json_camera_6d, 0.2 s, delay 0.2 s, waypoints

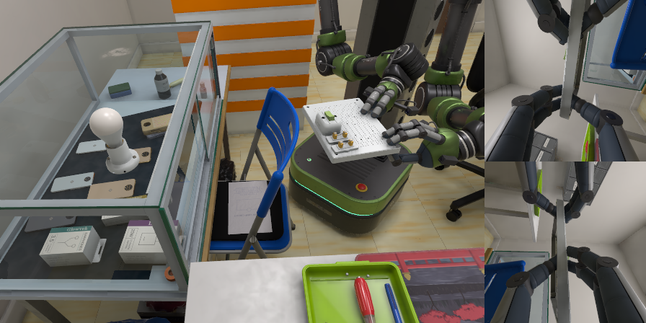R 278 -104 701, -57 43 -70, 24 -73 -64, 0, tips 0 -10 143, 12 8 146, -12 4 145. L 294 -39 635, -97 -11 -22, -23 73 64, 0, tips 0 7 142, 12 -8 145, -12 -8 145. Camera 1303, -6 -72 -69
{"right": {"position": [0.278, -0.104, 0.701], "rotation": [0.788, 0.530, -0.312, 0.239, -0.731, -0.639], "gripper": 0.000, "thumb": [0.000, -0.010, 0.143], "index": [0.012, 0.008, 0.146], "middle": [-0.012, 0.004, 0.145]}, "left": {"position": [0.294, -0.039, 0.635], "rotation": [-0.085, -0.673, 0.735, -0.231, 0.731, 0.643], "gripper": 0.000, "thumb": [0.000, 0.007, 0.142], "index": [0.012, -0.008, 0.145], "middle": [-0.012, -0.008, 0.145]}}

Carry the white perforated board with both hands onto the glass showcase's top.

{"right": {"position": [0.118, -0.163, 0.705], "rotation": [0.754, 0.564, -0.336, 0.249, -0.719, -0.649], "gripper": 0.000, "thumb": [0.000, 0.005, 0.137], "index": [0.012, -0.014, 0.134], "middle": [-0.012, -0.006, 0.140]}, "left": {"position": [0.123, -0.097, 0.639], "rotation": [-0.033, -0.672, 0.740, -0.240, 0.724, 0.647], "gripper": 0.000, "thumb": [0.000, -0.004, 0.138], "index": [0.012, 0.008, 0.137], "middle": [-0.012, 0.008, 0.137]}}
